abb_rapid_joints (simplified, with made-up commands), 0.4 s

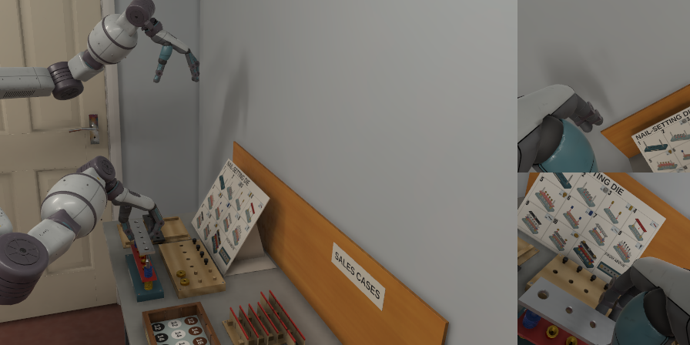R joints 45 52 -53 127 22 -83 66, 577 -188 159, 3 0 -100, 99 -10 3, 38, tips 21 29 153, 34 88 155, 9 88 154. L joints 93 29 -47 90 50 -103 41, 800 131 587, 0 0 -100, -100 0 0, 119, tips 22 14 152, 30 -130 154, 6 -130 154. Torso joints 546. Base. Camera 236 -1608 888, 44 83 -34, 89 -45 5
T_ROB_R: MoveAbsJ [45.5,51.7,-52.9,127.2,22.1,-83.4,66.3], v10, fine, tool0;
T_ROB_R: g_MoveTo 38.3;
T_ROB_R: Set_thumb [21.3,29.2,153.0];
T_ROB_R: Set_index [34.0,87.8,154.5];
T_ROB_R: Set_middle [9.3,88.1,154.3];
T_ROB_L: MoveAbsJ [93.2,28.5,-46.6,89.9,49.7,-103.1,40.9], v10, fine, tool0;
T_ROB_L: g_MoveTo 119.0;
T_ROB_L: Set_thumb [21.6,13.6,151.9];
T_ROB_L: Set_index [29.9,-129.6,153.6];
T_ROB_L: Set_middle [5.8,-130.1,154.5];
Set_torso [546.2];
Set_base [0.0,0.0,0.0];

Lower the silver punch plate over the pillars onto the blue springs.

T_ROB_R: MoveAbsJ [45.3,51.4,-53.1,126.3,22.2,-82.9,66.0], v10, fine, tool0;
T_ROB_R: g_MoveTo 23.7;
T_ROB_R: Set_thumb [23.3,50.8,147.8];
T_ROB_R: Set_index [32.7,76.7,152.2];
T_ROB_R: Set_middle [8.2,77.7,150.6];
Set_base [-0.1,0.0,0.0];
